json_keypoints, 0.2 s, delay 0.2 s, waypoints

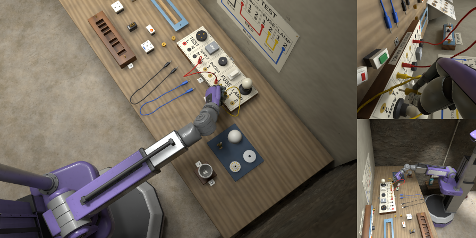R 765 227 101, 75 5 -66, -2 100 5, 0, tips 16 42 122, 16 63 122, 7 33 71, -7 29 64, -17 31 57. Base. Camera 478 -188 1391, 6 29 -96, 93 -37 -6
{"arm": {"points": [674.4, 220.8, 179.4, 764.8, 216.6, 100.0, 764.5, 236.5, 101.1], "thumb": [15.8, 41.7, 121.5], "index": [15.7, 62.9, 122.3], "middle": [6.6, 33.0, 70.5], "ring": [-7.5, 28.9, 64.0], "little": [-16.9, 31.0, 56.7]}, "base": [0.0, 0.0, 0.000]}

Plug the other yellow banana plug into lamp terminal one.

{"arm": {"points": [677.5, 225.0, 164.8, 768.3, 220.9, 85.7, 767.8, 241.8, 86.9], "thumb": [15.8, 49.7, 119.5], "index": [16.7, 56.9, 121.3], "middle": [6.6, 33.0, 71.5], "ring": [-7.8, 28.8, 62.8], "little": [-16.9, 31.0, 58.7]}, "base": [-0.3, 0.0, 0.000]}
